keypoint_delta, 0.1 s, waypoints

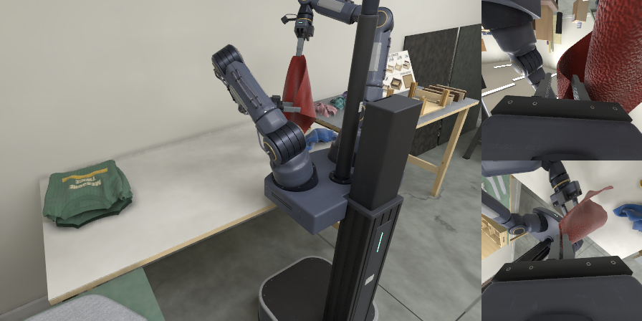R 237 258 1323, -17 88 -44, 33 47 82, 3. L 234 473 1268, 100 8 -4, 4 -1 100, 40. Base. Camera 1589, -1 50 87, 100 3 0

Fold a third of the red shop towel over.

R501500499499502506496498498 L499500500 B500500500
